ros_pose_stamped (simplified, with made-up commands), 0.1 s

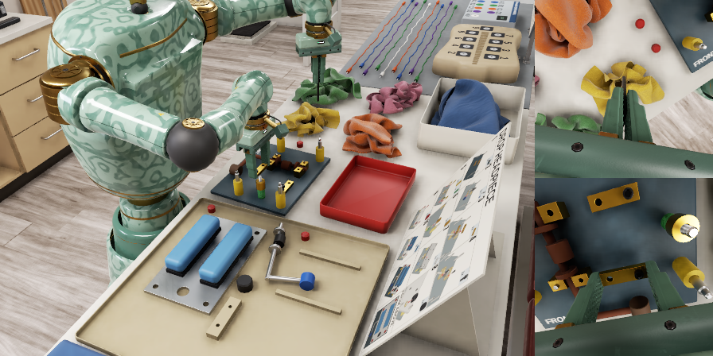R 376 11 50, 0 1 -100, -8 -100 -1, 51. L 426 281 180, -1 0 -100, -82 -58 1, 4. Base. Camera 881 -894 737, -39 72 -57, 90 44 -6
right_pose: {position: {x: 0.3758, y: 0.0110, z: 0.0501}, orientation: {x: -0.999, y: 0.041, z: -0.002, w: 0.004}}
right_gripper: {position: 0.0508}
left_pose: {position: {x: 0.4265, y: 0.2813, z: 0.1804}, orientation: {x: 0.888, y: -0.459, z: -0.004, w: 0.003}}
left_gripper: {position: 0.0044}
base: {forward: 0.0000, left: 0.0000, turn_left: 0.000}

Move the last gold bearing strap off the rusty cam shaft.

right_pose: {position: {x: 0.3756, y: 0.0028, z: 0.0303}, orientation: {x: -0.999, y: 0.040, z: -0.002, w: 0.001}}
right_gripper: {position: 0.0410}
left_pose: {position: {x: 0.4266, y: 0.2821, z: 0.1801}, orientation: {x: 0.888, y: -0.459, z: -0.004, w: 0.003}}
left_gripper: {position: 0.0001}
base: {forward: 0.0000, left: 0.0002, turn_left: 0.000}
